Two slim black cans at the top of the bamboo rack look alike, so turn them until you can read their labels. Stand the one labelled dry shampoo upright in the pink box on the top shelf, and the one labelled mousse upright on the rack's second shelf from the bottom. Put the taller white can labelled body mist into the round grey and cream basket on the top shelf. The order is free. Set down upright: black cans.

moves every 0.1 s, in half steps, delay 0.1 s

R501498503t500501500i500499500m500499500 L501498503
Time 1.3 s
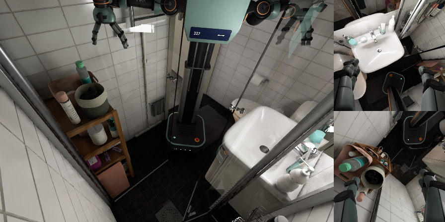C546 R437582434500600500600500490126t500425646i512574647m488574647e428551507 L642567425502591458402493481126t500575645i512426647m488426647e701529499

R496512499501500496500t500509500i500491500m500491500
R489532496505498491500t500512500i500488500m500488500e502490501
R482546491507498488500t500511500i500489500m500489500e506474502
R478546490505500487500t500508499i500490499m500490499
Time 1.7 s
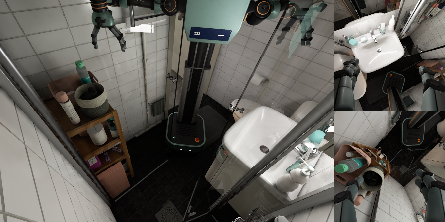C546 R436586433504600503599496491112t500435646i512563647m488563647e428550508 L642567425502591458402493481126t500575645i512426647m488426647e701529499

R479544488502500488500t500506500i500489500m500489500
R477544487504500491500t500506500i500489500m500489500
R473542488502500494500t500506500i500488500m500488500
R473538488500502496500t500507500i500489500m500489500
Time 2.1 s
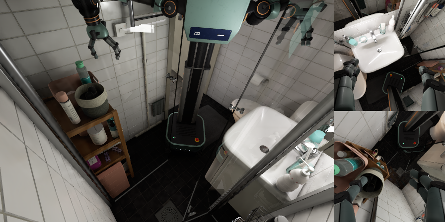C546 R431597430513599507599488490091t500443646i512551647m488551647e429541506 L642567425502591458402493481126t500575645i512426647m488426647e701529499

R473540486t500508500i500489500m500489500
R469540486t500508500i500488500m500488500
R467538485497500501500t500509500i500489500m500489500
R468536484497500503500t500509500i500495500m500495500
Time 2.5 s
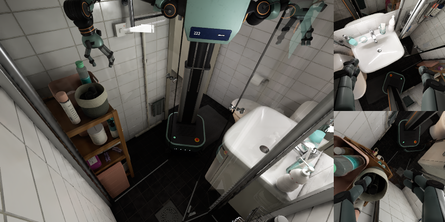C546 R424606427515599506598486490069t500452646i512537647m488537647e431535501 L642567425502591458402493481126t500575645i512426647m488426647e701529499

R470534484496500505500t500509500i500496500m500496500
R467534485495500507500t500511500
R467534485495498507500t500503499i500495499m500495499
R468534484497496507500t500513497i500487497m500487497
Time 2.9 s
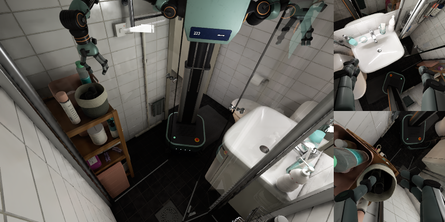C546 R417614423511599504599489490052t500463646i512532647m488532647e433531494 L642567425502591458402493481126t500575645i512426647m488426647e701529499

R468534484496496509500t500504499i500497499m500497499
R467534481496496511500t500514498i500493499m500493499
R467532481496496511500t500498501i500507501m500507501
R467532481496494511500i500506501m500506501
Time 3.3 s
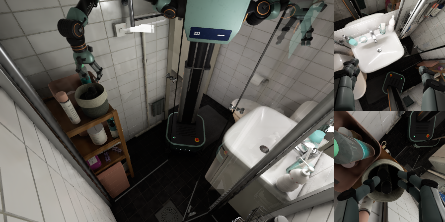C546 R410622419505600502600495494035t500473644i512525645m488525645e435530486 L642567425502591458402493481126t500575645i512426647m488426647e701529499

R477524487496496509500
R491508495t500497501
hold
R501496503
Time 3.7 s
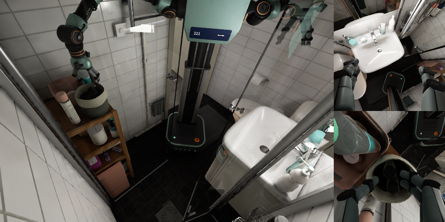C546 R405626416500600500600500496046t500468645i512531646m488531646e437531479 L642567425502591458402493481126t500575645i512426647m488426647e701529499

hold
hold
hold
hold
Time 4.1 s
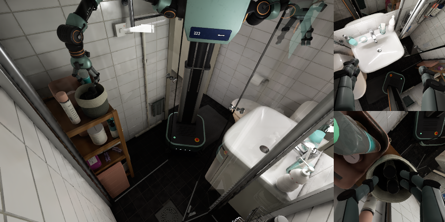C546 R405626416500600500600500496047t500467646i512531646m488531646e437531479 L642567425502591458402493481126t500575645i512426647m488426647e701529499

R502496505
hold
hold
hold
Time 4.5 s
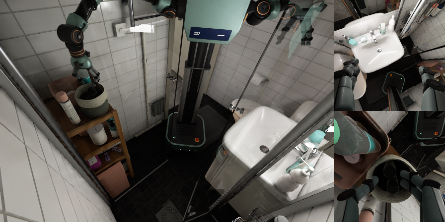C546 R405626416500600500600500496047t500467646i512531646m488531646e436531480 L642567425502591458402493481126t500575645i512426647m488426647e701529499

hold
R501528503500502500500
R501556503498506499500
R501558503
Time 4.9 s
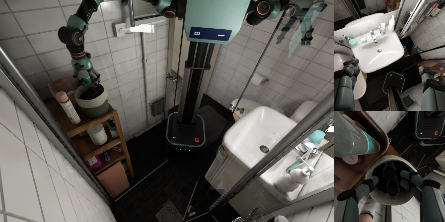C546 R405630416500600500600500495047t500467646i512531646m488531646e437531479 L642567425502591458402493481126t500575645i512426647m488426647e701529499

R500538500
R499518502
hold
R502500505
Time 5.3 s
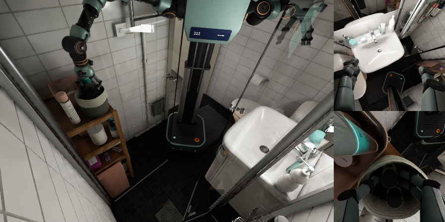C546 R405637416500600500600500493045t500469646i512531646m488531646e437534475 L642567425502591458402493481126t500575645i512426647m488426647e701529499

Rt500498500i500501501
Rt500504500i500497501m500496501
Rt500511500i500489500m500489500
Rt500505500i500496500m500495500
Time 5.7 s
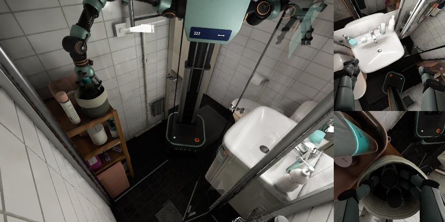C546 R405637416500600500600500493043t500470646i512529647m488530647e437534475 L642567425502591458402493481126t500575645i512426647m488426647e701529499

Rt500510497i500492498m500493498
Rt500516494i500487496m500489497
Rt500520492i500484494m500486495
Ri500483495m500486496
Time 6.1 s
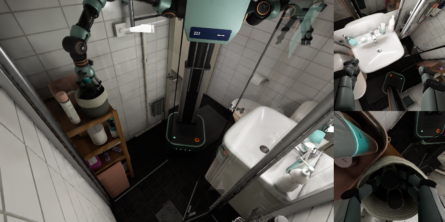C546 R405637416500600500600500493032t500476645i512525646m488524646e437535475 L642567425502591458402493481126t500575645i512426647m488426647e701529499

R501496503t500520493i500482495m500484496
R501492503m500484496
R501468503t500521492i500482494m500484495
R501438503
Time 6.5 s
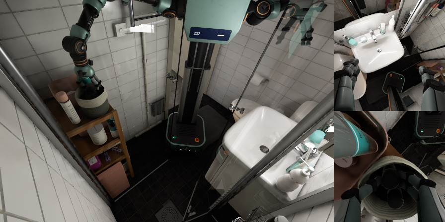C546 R405636416500600500600500493031t500476645i512524646m488524646e437534475 L642567425502591458402493481126t500575645i512426647m488426647e701529499

R501412503t500522492i500481494
R503402503m500484495
R503398503
R503396503
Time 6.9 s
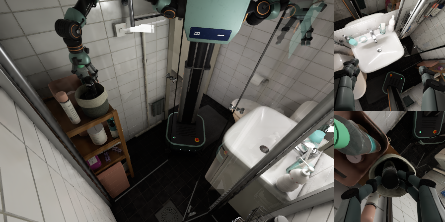C546 R405618416500600499600500493031t500476645i512524646m488524646e436529483 L642567425502591458402493481126t500575645i512426647m488426647e701529499

R501394503
R501402503
R501440503
hold
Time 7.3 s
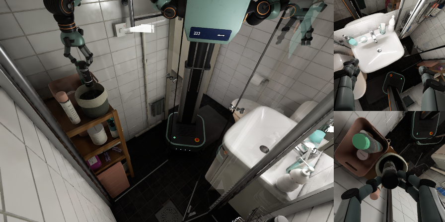C546 R405598416500600499600500493031t500476645i512524646m488524646e437523487 L642567425502591458402493481126t500575645i512426647m488426647e701529499

R501496503
hold
R494498504500498500500
R463496514497486503500
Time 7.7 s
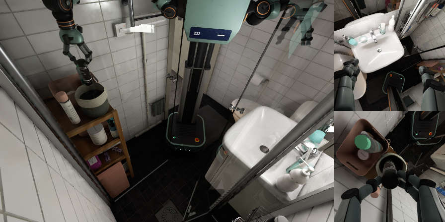C546 R405597416500600500600500493031t500476645i512524646m488524646e438522487 L642567425502591458402493481126t500575645i512426647m488426647e701529499

R431494525494472504500
R410498539494464504500
R404506551495462502500
R411516560498462499500
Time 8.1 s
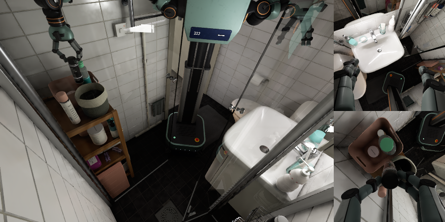C546 R390597422499600496599502514031t500476645i512524646m488524646e435526489 L642567425501591458402493481126t500575645i512426647m488426647e701529499

R420522566503460499500
R436528568504460500500
R449536566506462500500
R465552564508464501500
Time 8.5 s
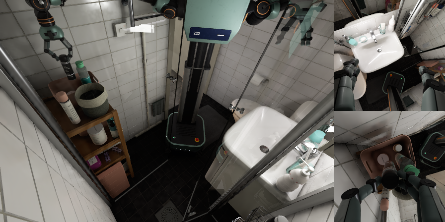C546 R374603435501600497591500541031t500476645i512524646m488524646e433534490 L642567425502591458402493481126t500575645i512426647m488426647e701529499

R479564556508466501500
R492580533504480500500
R499592515502492501500
R501596503
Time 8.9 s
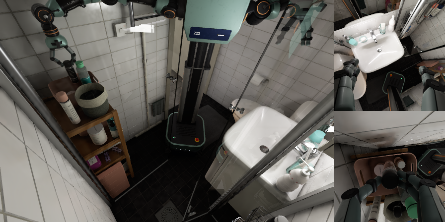C546 R369619445502600501582498558031t500476645i512524646m488524646e430541491 L642567425502591458402493481126t500575645i512426647m488426647e701529499

R503590499
R502568501
R501540503
R503516503
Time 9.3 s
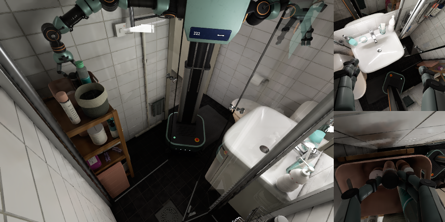C546 R369636444502600502581498558031t500476645i512524646m488524646e431548484 L642567424502591459402493481126t500575645i512426647m488426647e701529499

hold
hold
hold
L502500501
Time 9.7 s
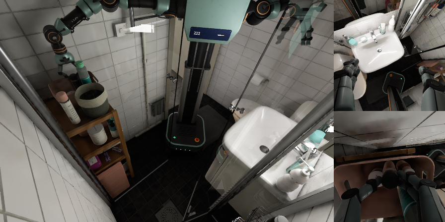C546 R369638445501600501581498558031t500476645i512524646m488524646e431549483 L642567425502591458402493481126t500575645i512426647m488426647e701529499

hold
R501498503t500511497i500490498m500491498
Rt500500499i500499500m500499500
Rt500499500i500501500m500501500
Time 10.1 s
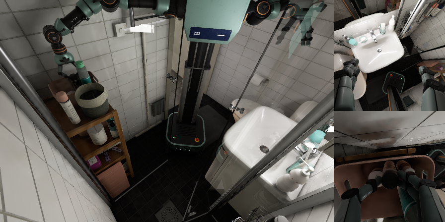C546 R369638445501600502581498558032t500476645i512525647m488524646e431549483 L642567425502591458402493481126t500575645i512426647m488426647e701529499

Rt500498500i500503500m500503500
Rt500497500i500504500m500504500
Rt500494500i500506500m500506500
hold
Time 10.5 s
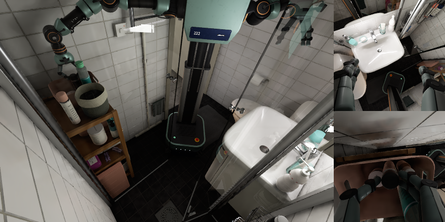C546 R369638445501600502581498558038t500472645i512528647m488527647e431549483 L642567425502591458402493481126t500575645i512426647m488426647e701529499

Ri500503500
hold
hold
R501474503
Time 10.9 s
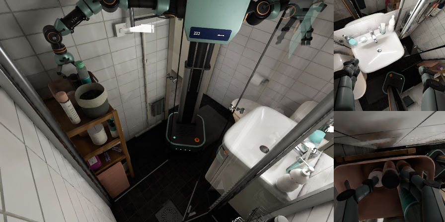C546 R369638445501600502581498558047t500468645i512532647m488531647e431549482 L642567425502591458402493481126t500575645i512426647m488426647e701529499

R502434501
R490418492494502504500
R467436479483506511500
R455456466475508516500
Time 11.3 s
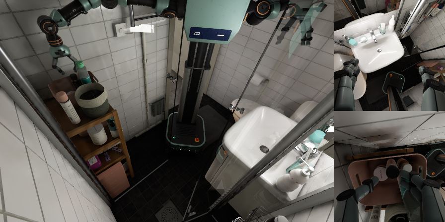C546 R367626443499600498582502557047t500468645i512532647m488531647e430545487 L642567425502591458402493481126t500575645i512426647m488426647e701529499

R456466451470506518500
R466470442466504515500
R477472436465502513500
R491474433464500510500
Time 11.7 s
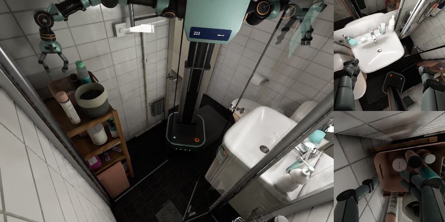C546 R358619431488596476583523551047t500468645i512532647m488531647e431544487 L642567425502591458402493481126t500575645i512426647m488426647e701529499

R503474429466498506500
R513476426464498504500
R520476424463498501500
R530478421462500498500
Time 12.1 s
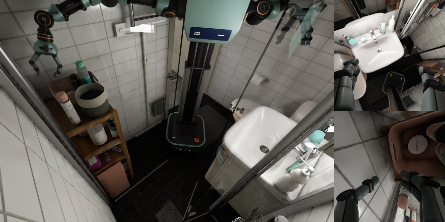C546 R359614415484587453581539544047t500468645i512532647m488531647e431543487 L642567425502591458402493481126t500575645i512426647m488426647e701529499

R538476422465500497500
R546476423463502497500
R551474427463502495500
R556476431465504491500
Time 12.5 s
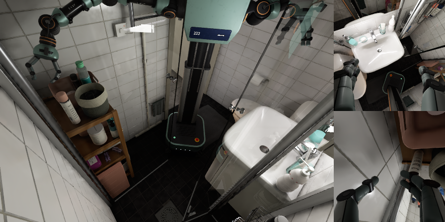C546 R367610397485572432583547532047t500468645i512532647m488531647e431542488 L642567425502591458402493481126t500575645i512426647m488426647e701529499

R562476433466508487500
R566478439467510485500
R568480444470514484500
R562486459478516485500
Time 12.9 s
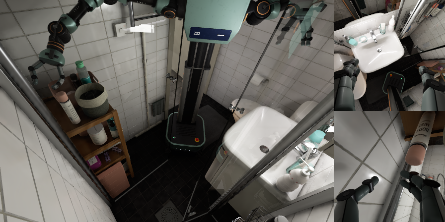C546 R379605383486555418588545515047t500468645i512532647m488531647e431540489 L642567425502591458402493481126t500575645i512426647m488426647e701529499

R547490477487514489500
R534494489491512490500
R529496492491510490500
R534502496495512490500
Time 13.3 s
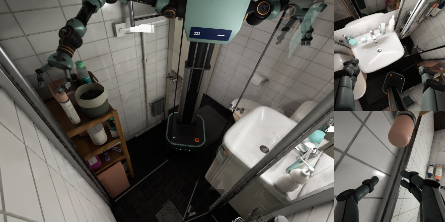C546 R389604377482548414593538501047t500468645i512532647m488531647e431539491 L642567425502591458402493481126t500575645i512426647m488426647e701529499

R544514502504518484500
R548520510507522481500
R543522516511520483500
R533524521516514487500
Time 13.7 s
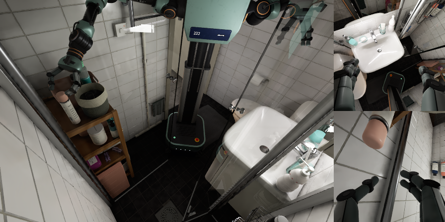C546 R397607377476553419596527489047t500468645i512532647m488531647e431539492 L642567425502591458402493481126t500575645i512426647m488426647e701529499

R528526523517510489500
R525528529519510488500
R528534538525512484500
R529536547530512482500
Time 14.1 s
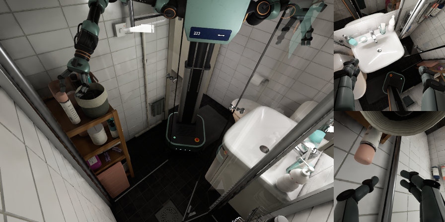C546 R403614383475566429597520484047t500468645i512532647m488531647e430539494 L642567425502591458402493481126t500575645i512426647m488426647e701529499

R525534552532510482500
R518530554532506482500
R511526556530504482500
R503518559529502479500
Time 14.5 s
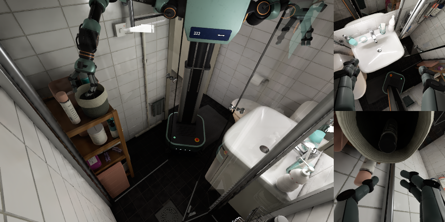C546 R407622394481583448598511482047t500468645i512532647m488531647e430539495 L642567425502591458402493481126t500575645i512426647m488426647e701529499

R494512560530502477500
R493506547522502481500
R498500523510500491500
hold
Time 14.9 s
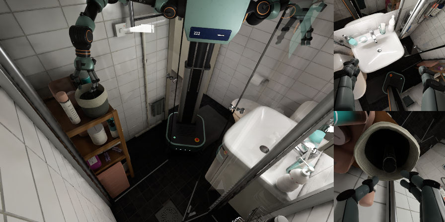C546 R407625404493593463598500482047t500468645i512532647m488531647e430541497 L642567425502591458402493481126t500575645i512426647m488426647e701529499

hold
R502502501
R502526501
R504550501
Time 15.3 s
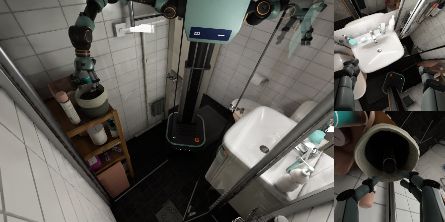C546 R407626404493593463598500482047t500468645i512532647m488531647e430541497 L642567425502591458402493481126t500575645i512426647m488426647e701529499

R502552501
R500538500
R501516503
hold
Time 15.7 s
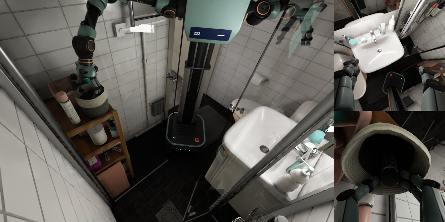C546 R407636404493593464598500482047t500468645i512532647m488531647e431539490 L642567425502591458402493481126t500575645i512426647m488426647e701529499

hold
hold
R501498503
hold
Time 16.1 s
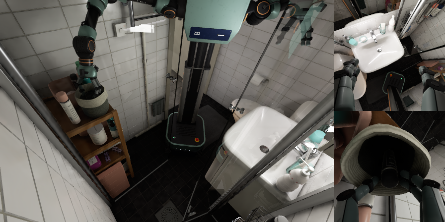C546 R407636404493593463598500482047t500468645i512532647m488531647e431539490 L642567425502591458402493481126t500575645i512426647m488426647e701529499

Rt500507501i500491500m500492500
Rt500511501i500488500m500488500
Rt500502500i500499500m500499500
Rt500507498i500495498m500495499
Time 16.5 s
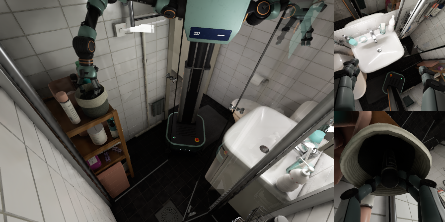C546 R407636404493593464598500482034t500474646i512525647m488524647e431539490 L642567425502591458402493481126t500575645i512426647m488426647e701529499

Rt500515494i500488496m500490496
Rt500523491i500481494m500482494
Ri500481494m500483494
Rt500522492i500481494m500482495
